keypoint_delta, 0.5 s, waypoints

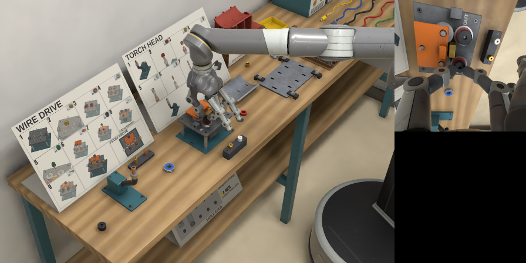R 35 1232 1431, 8 100 -6, 82 -10 -56, 11, tips 0 -19 175, 30 110 168, 0 15 176, -30 110 168. Base. Camera 2221, 0 68 74, 100 0 0

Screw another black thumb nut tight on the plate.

R500501491490500491515498553t500496500i500499500m500506500r500499500 B500500500
